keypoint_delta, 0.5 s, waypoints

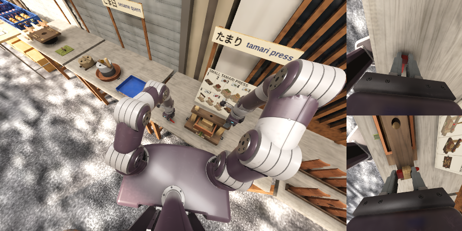R 337 649 305, 4 100 5, 54 -6 84, 38. L -34 857 444, 0 100 0, 62 0 79, 17. Base. Camera 872, 0 88 48, 100 0 0

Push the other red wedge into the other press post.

R503500504521498534481502473 L500500500489500486510500513 B500500500
